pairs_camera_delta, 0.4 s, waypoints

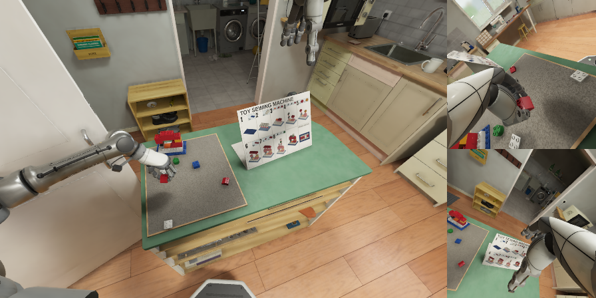R 168 -230 405, 0 67 74, -11 -74 67, 104, tips 9 -10 133, 25 112 135, 6 113 135, -11 113 131. L -252 120 749, 0 68 74, -100 2 -2, 26, tips 15 -29 134, 26 -70 135, 7 -71 135, -11 -45 61. Base. Camera 735, 0 -67 -74

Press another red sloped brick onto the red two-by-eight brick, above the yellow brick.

R: position x=+0 y=+0 z=+0 rotation rx=+0.1 ry=+0.0 rz=+0.0 middle middle_x=+0 middle_y=+0 middle_z=+0 | L: position x=+4 y=-77 z=+24 rotation rx=+0.3 ry=-18.8 rz=-20.8 grip=-15 thumb thumb_x=+3 thumb_y=-30 thumb_z=-11 index index_x=-2 index_y=+15 index_z=-5 middle middle_x=-2 middle_y=+14 middle_z=-5 ring ring_x=+0 ring_y=-2 ring_z=-1 | base forward=+0 left=+0 turn_left=+0.0
